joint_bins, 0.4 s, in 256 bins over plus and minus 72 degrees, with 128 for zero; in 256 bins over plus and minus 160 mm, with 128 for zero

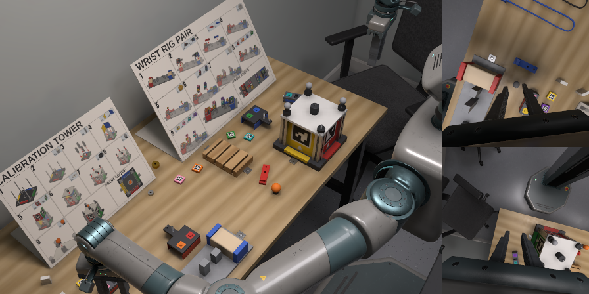R joints 133 68 -103 132 120 -100 58, 382 -339 258, 0 0 -100, -11 99 0, 32. L joints 100 79 -102 78 92 -89 -59, 523 694 67, 0 0 -100, 84 54 0, 39. Torso joints 606. Base. Camera -118 1027 1275, 45 -54 -71, -78 -62 -3

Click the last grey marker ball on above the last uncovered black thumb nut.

128 128 128 128 128 128 128 64 125 127 127 127 128 132 127 77 128 128 128 128
